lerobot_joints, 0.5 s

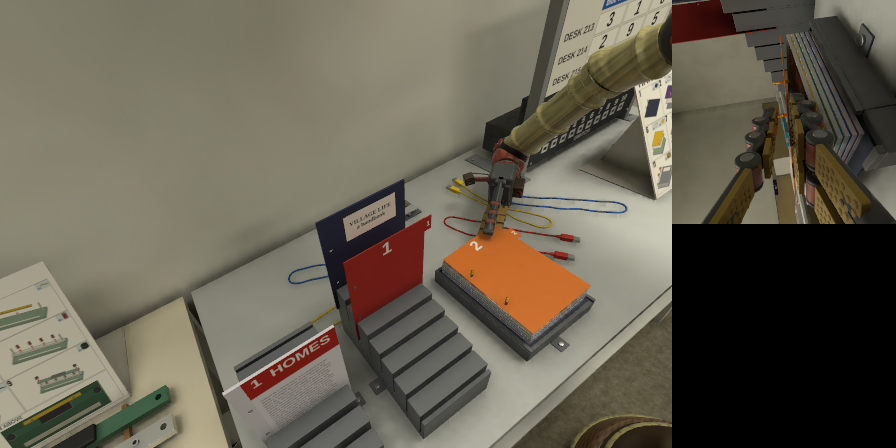R joints 7 61 33 51 58 102 124, 597 168 90, -44 89 -13, -2 -15 -99, 12. Torso joints 261. Base. Camera 304 688 630, 67 -36 -65, -58 -80 -15
{"j1.pos": 6.6, "j2.pos": 61.1, "j3.pos": 32.6, "j4.pos": 51.1, "j5.pos": 58.1, "j6.pos": 101.8, "j7.pos": 124.0, "grip.pos": 9, "t1.pos": 261.5, "forward.pos": 0.0, "left.pos": 0.0, "turn_left.pos": 0.0}

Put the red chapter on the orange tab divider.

{"j1.pos": 7.3, "j2.pos": 51.6, "j3.pos": 33.8, "j4.pos": 55.6, "j5.pos": 49.4, "j6.pos": 89.8, "j7.pos": 126.2, "grip.pos": 9, "t1.pos": 261.5, "forward.pos": 0.0, "left.pos": -0.2, "turn_left.pos": 0.0}
